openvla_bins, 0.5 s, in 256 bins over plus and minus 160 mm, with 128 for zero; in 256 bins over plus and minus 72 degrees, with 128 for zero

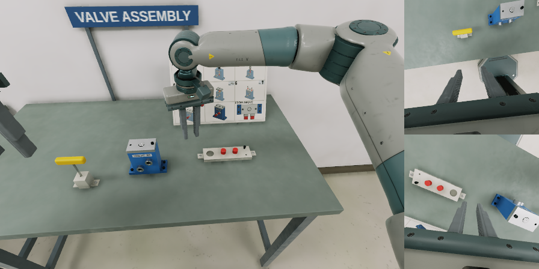R -37 -4 607, -1 72 69, -94 23 -25, 25. L -355 28 349, 0 73 69, 100 -5 6, 48. Camera 558, 0 -73 -69

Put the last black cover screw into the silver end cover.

231 132 167 128 66 69 50 127 128 128 128 128 128 96
